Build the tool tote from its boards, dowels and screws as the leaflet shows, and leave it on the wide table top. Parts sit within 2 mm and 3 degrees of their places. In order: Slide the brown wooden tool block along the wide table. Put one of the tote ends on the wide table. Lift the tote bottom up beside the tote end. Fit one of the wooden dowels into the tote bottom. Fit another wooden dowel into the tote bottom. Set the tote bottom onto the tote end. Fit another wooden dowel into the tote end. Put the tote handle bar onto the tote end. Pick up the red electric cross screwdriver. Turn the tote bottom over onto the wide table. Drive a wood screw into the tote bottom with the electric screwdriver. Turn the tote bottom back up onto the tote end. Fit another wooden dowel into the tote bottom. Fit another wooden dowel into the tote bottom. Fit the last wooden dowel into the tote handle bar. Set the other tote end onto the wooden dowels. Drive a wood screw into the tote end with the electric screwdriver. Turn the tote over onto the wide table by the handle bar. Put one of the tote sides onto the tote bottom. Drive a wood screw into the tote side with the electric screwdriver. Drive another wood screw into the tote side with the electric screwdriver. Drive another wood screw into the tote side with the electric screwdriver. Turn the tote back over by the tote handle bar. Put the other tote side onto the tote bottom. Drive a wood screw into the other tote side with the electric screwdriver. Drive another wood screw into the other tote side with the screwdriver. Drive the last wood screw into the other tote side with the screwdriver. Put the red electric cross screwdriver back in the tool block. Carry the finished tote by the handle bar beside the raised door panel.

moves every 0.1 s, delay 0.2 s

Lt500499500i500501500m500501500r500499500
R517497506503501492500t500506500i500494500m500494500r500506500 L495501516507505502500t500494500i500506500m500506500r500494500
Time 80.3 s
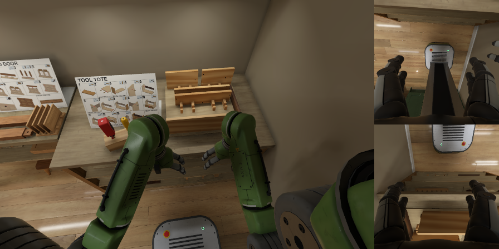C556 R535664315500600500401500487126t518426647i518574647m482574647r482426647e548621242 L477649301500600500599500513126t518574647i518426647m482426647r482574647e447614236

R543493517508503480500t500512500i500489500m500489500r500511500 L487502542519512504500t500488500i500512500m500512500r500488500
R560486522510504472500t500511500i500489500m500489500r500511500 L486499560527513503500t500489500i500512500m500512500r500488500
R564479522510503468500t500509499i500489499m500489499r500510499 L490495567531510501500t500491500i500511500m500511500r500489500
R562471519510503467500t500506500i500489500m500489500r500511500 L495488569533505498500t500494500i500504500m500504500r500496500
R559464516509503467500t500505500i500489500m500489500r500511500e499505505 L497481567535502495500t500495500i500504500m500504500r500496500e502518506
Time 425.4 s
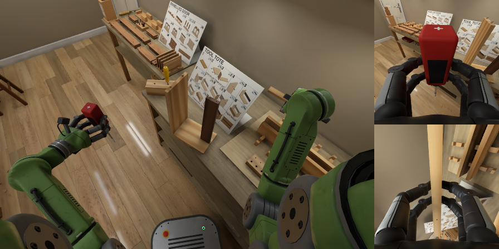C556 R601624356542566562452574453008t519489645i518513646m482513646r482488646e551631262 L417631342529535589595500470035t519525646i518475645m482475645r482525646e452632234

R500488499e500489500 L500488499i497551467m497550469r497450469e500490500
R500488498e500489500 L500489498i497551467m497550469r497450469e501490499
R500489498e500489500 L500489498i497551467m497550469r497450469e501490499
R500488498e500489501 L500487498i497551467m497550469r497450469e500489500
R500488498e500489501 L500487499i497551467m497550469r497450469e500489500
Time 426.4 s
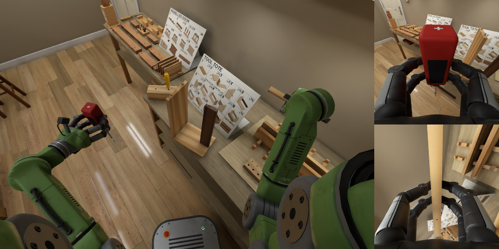C556 R601624356542566562452575453008t519489645i518513646m482513646r482488646e551631262 L417631342529535589595500470035t519525646i518475645m482475645r482525646e452632235

Re499493498 Li497551467m497550469r497450469e501492499
Li497551467m497550469r497450469
Li497551467m497550469r497450469
Li497551467m497550469r497450469
Li497551467m497550469r497450469
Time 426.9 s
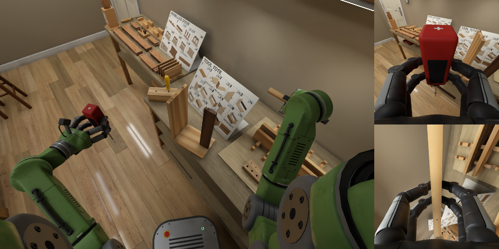C556 R601625356542566562452575453008t519489645i518513646m482513646r482488646e551631261 L417633342529535589595500470035t519525646i518475645m482475645r482525646e452632234

Li497551467m497550469r497450469
Re500499500 Li497551467m497550469r497450469e498507502
Li497551467m497550469r497450469
Li497551467m497550469r497450469
Li497551467m497550469r497450469
Rt500533478r500545464 Li497551467m497550469r497450469
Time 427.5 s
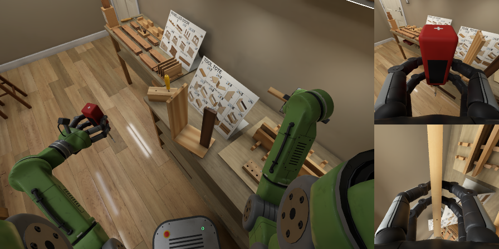C556 R601624356542566562452575453008t519489645i518513646m482513646r482488646e550630261 L417632342529535589595500470034t519525646i518475645m482475645r482525646e451633235

Li497551467m497550469r497450469
Li497551467m497550469r497450469
Li497551467m497550469r497450469
Li497551467m497550469r497450469 B500503499
Li497551467m497550469r497450469 B498511495
Li497551467m497550469r497450469 B496524489
Li497551467m497550469r497450469 B494536484
Li497551467m497550469r497450469 B493546480
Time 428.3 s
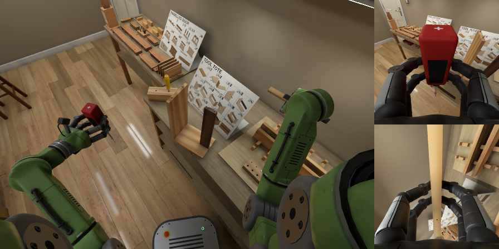C556 R600625356542566562452574453008t519489646i518513646m482513646r482488646e549630260 L416631342528535589595500470034t519525646i518475645m482475645r482525646e450633234

Li497551467m497550469r497450469 B492553477
L496499498i497551467m497550469r497450469 B492559474
Li497551467m497550469r497450469 B492559474
Li497551467m497550469r497450469 B492558474
Li497551467m497550469r497450469 B493553477
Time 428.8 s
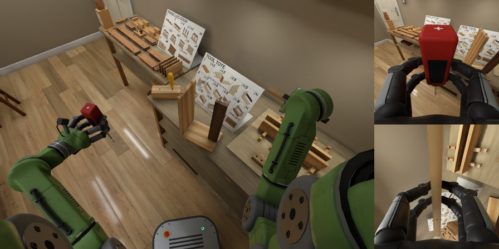C556 R600624356542566563453575454008t519489646i518513646m482513646r482488646e550630261 L416632342529534589595499470034t519525646i518475645m482475645r482525646e451633235

Li497551467m497550469r497450469 B494546480
Li497551467m497550469r497450469 B494536484
Li497551467m497550469r497450469 B496525488
Li497551467m497550469r497450469 B498512494
Li497551467m497550469r497450469
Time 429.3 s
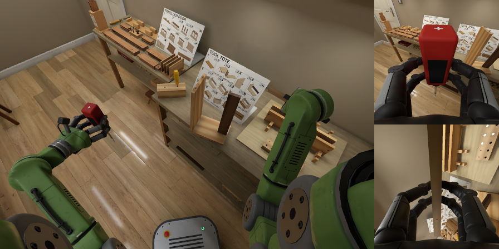C556 R601624356543566562453575454008t519489646i518513646m482513646r482488646e552630261 L417632342529534589595499470034t519525646i518475645m482475645r482525646e453633235

Li497551467m497550469r497450469
Li497551467m497550469r497450469
R499498498500500500500 Li497551467m497550469r497450469
Li497551467m497550469r497450469
R496497497 Li497551467m497550469r497450469
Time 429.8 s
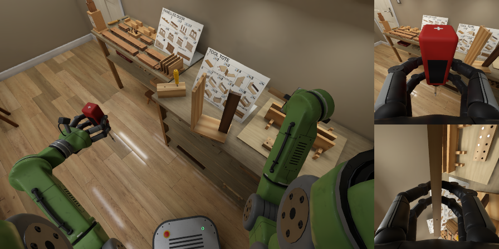C556 R601625356542566562452574453008t519489646i518513646m482513646r482488646e550630261 L417631342529535589595500470034t519525646i518475645m482475645r482525646e450633234

Li497551467m497550469r497450469
Li497551467m497550469r497450469
Li497551467m497550469r497450469
Li497551467m497550469r497450469
R495496500502500499500e497495494 L505498503500501500500i497551467m497550469r497450469e499493500
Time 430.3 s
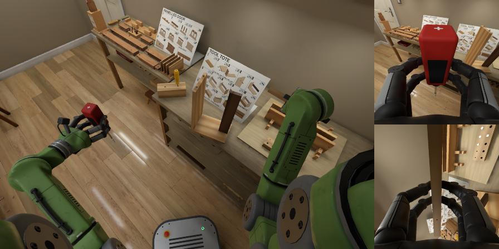C556 R601624356542566562452575453008t519489646i518513646m482513646r482488646e551630261 L417632342529535589595499470034t519525646i518475645m482475645r482525646e452633235

R477487505506498495500e492498489 L516498517501506502500i497551467m497550469r497450469e500492500
R461479509510497492500 L527498531503510503500i497551467m497550469r497450469
R453477512512496491500 L532499537503512503500i497551467m497550469r497450469
R452479514512496490500 L533497538503512503500i497551467m497550469r497450469
R453485514512496490500e497503495 L534498538503511503500i497551467m497549469r497450469e486504528
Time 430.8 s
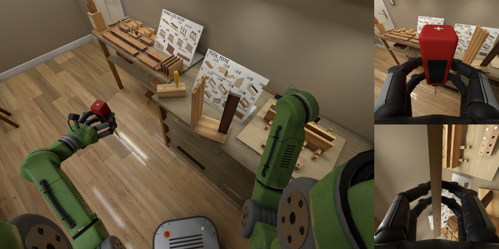C556 R592622359545559568458580458008t519489646i518513646m482513646r482488646e548632258 L423633349534534588593502463034t519525646i518475645m482475645r482525646e449633237

R453490514513496490500 L535497537503511503500i497551467m497549469r497450469
R453496513514496490500 L536496537503512503500i497551467m497550469r497450469
R453500513514496490500 L535496537503512504500i497551467m497550469r497450469
R453507514513496490500 L534497537503511504500i497551467m497550469r497450469
R453513514513496490500 L534497537503511503500i497551467m497549469r497450469
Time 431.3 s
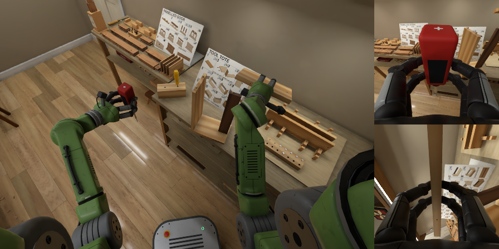C556 R567613367548533581476594475008t519489646i518513646m482513646r482488645e546635253 L443632370551532580582509444034t519525646i518475645m482475645r482525646e442633252

R455518514513495490500 L534496537503512503500i497551467m497549469r497450469
R456522513512495491500 L534496537503511503500i497551467m497549469r497450469
R459525512512496491500 L532496534503510503500i497551467m497550469r497450469
R466524510511497492500 L528497529502509503500i497551467m497550469r497450469
R479522505506498495500 L524496525502508503500i497551467m497549469r497450469
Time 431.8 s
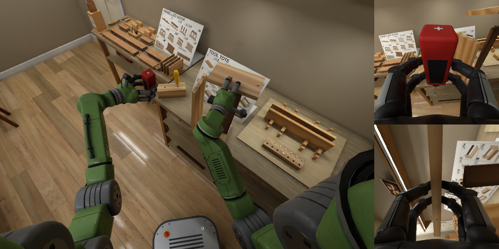C556 R542621376546506589495600496008t519489646i518513646m482513646r482488645e545640253 L461631390565532569568517428034t519525646i518475645m482475645r482525646e439627273

R492516501502499498500 L521496522502507502500i497551467m497549469r497450469
R499508498 L517496518502506502500i497551467m497549469r497450469
L514497513501504502500i497551467m497549469r497450469
L510497510501503501500i497551467m497549469r497450469
L507498506i497551467m497549469r497450469
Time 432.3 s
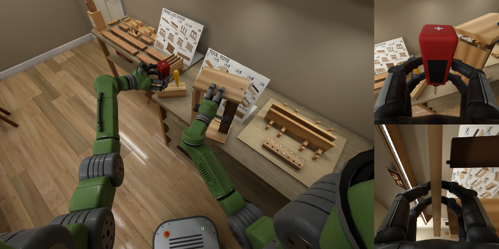C556 R532631379543494590503600506009t519489646i518513646m482513646r482488645e543643255 L474631403573532560556522420034t519525646i518475645m482475645r482525646e440619289

L503497502i497551467m497549469r497450469
L501498499i497551467m497549469r497450469
Li497551467m497549469r497450469
L500498498i497551467m497549469r497450469
Li497551467m497549469r497450469
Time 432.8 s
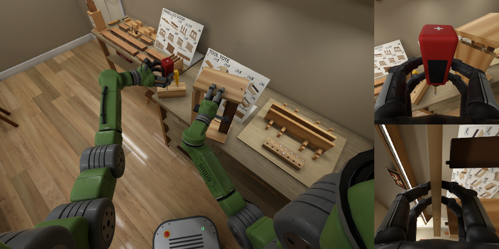C556 R532631379543494590502600505009t519489646i518513646m482513646r482488645e543643255 L477631407575533558553523419035t519525646i518475645m482475645r482525646e441616294

Li497551467m497549469r497450469
Li497551467m497549469r497450469
Rm499453462 Li497551467m497549469r497450469
R501499499 Li497551467m497549469r497450469
R501500498 Li497551467m497549469r497450469
Li497551467m497549469r497450469
R500499498 Li497551467m497549469r497450469
Li497551467m497549469r497450469
Lt501463481i497551467m497549469r497450469
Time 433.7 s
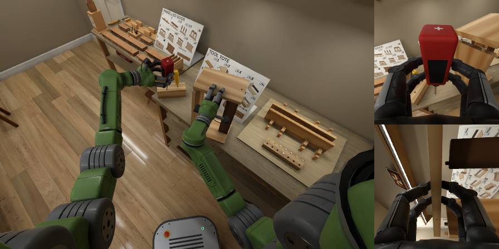C556 R532631379543494590502600505008t519489646i518513646m482513645r482488645e543643255 L477631407575533558553523419034t519525646i518475645m482475645r482525646e441616294

R499501499500500500500 Li497551467m497549469r497450469
R498505498498500500500 Li497551467m497549469r497450469
R498506498 Li497551467m497549470r497450469
R500504498 Lt499463482i497551467m497549470r497450469
R500503498 Li497551467m497549470r497450469
R500504498 Li497551467m497549470r497450469
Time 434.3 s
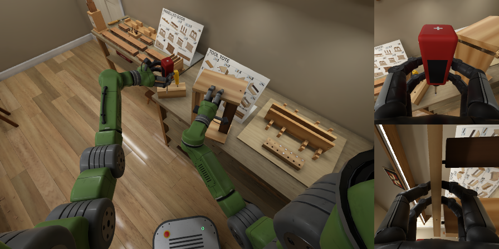C556 R531633379543496590502600503009t519489646i518513646m482513645r482488645e543643255 L477631407575533558553523419034t520525646i518475645m482475645r482525646e441616294

Li497551467m497549469r497450469
Li497551467m497549469r497450469
Li497551467m497549469r497450469
Li497551467m497549469r497450469
Li497551467m497549469r497450469
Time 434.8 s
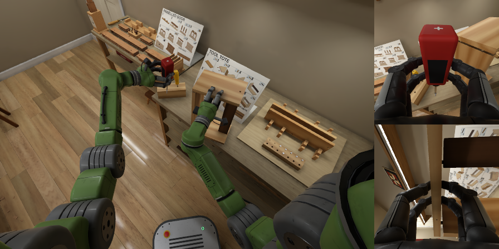C556 R531634379543496590502600504008t519489646i518513645m482513645r482488646e543643255 L477631407575533558553523419034t519525646i518475645m482475645r482525646e441616294

Li497551467m497549469r497450469
R500499499 Li497551467m497549469r497450469
Li497551467m497549469r497450469
Li497551467m497549469r497450469
Li497551467m497549469r497450469
Li497551467m497549469r497450469
Li497551467m497549469r497450469
Li497551467m497549469r497450469
Li497551467m497549469r497450469
Li497551467m497549470r497450469
Rt500521489i499468482m499468482r499531482 Li497551467m497549470r497450469
R500500498t500504499i500494498m500494498r500506498 Li497551467m497549469r497450469
R500501498t500499500i500501500m500501500r500499500 Li497551467m497549469r497450469
Rt500499500i500501500m500501500 Li497551467m497549469r497450469
Rt500499500i500501500m500501500r500499500 Li497551467m497549470r497450469
Rt500499499i500502499m500502499r500499499 Li497551467m497549470r497450469
Rt500493499i500508500m500508500r500493499 Li497551467m497549469r497450469
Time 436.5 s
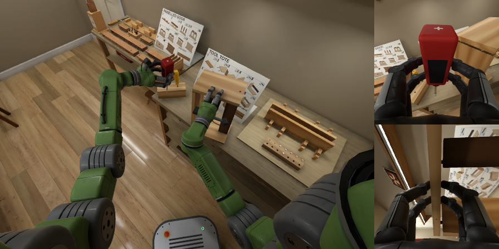C556 R531635379543496590502600504014t519485647i518515646m482515646r482485646e543643255 L477631407575533558553523419034t519525646i518475645m482475645r482525646e441616294

Rt500492499m500507500r500492499 Li497551467m497549469r497450469
Rt500493500m500506501r500492500 Li497551467m497549469r497450469
Rt500497501r500497501 Li497551467m497549470r497450469
Li497551467m497549470r497450469
Li497551467m497549470r497450469
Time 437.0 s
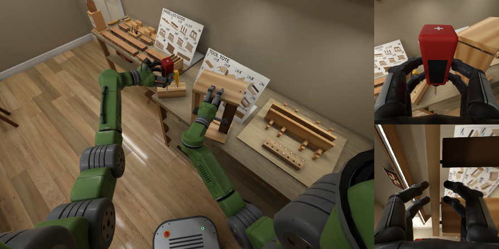C556 R531635379543496590502600503030t519477646i518523646m482522646r482477646e543643255 L477631407575533558553523419034t519525646i518475645m482475645r482525646e441616294

R499499496 Li497551467m497549469r497450469
R496500489 Li497551467m497549469r497450469
R492500481 Li497551467m497549470r497450469
R489500474 Li497551467m497549470r497450469
R488498472501502503500 Li497551467m497549470r497450469
R491496478504506512500 Li497551467m497549469r497450469
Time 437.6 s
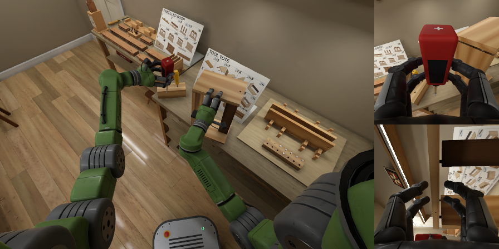C556 R529635373543496590502600503030t519477647i518523646m482522647r482477646e544643253 L477631407575533558553523419034t519525646i518475645m482475645r482525646e441616294

R494492485507510520500 Li497551467m497549469r497450469
R496489489508513525500 Li497551467m497549470r497450469
R497486492509514526500 Li497551467m497549470r497450469
R499485494509514526500 Li497551467m497549470r497450469
R500486495509514526500 Li497551467m497549469r497450469
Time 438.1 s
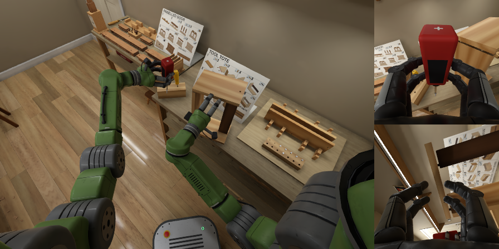C556 R525632364556502583474596515030t519477647i518523646m482523647r482477646e542643254 L477631407575533558553523419034t519525646i518475645m482475645r482525646e441616294

R500486495509514527500 Li497551467m497549469r497450469
R500486496509513527500 Li497551467m497549470r497450469
R501486497508513526500 Li497551467m497549470r497450469
R501487497508514526500 Li497551467m497549470r497450469
R501487498508514526500 Li497551467m497549470r497450469
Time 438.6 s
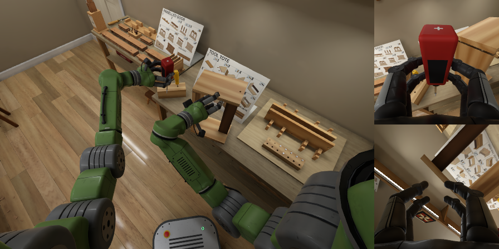C556 R525626361569520569440570540030t519477647i518523646m482523647r482477646e533640264 L477631407575533558553523419034t519525646i518475645m482475645r482525646e441616294

R500488499508513526500 Li497551467m497549470r497450469
R500488499509513526500 Li497551467m497549470r497450469
R501489500509515525500 Li497551467m497549470r497450469
R501490501509518523500 Li497551467m497549470r497450469
R500492503508519520500 Li497551467m497549470r497450469
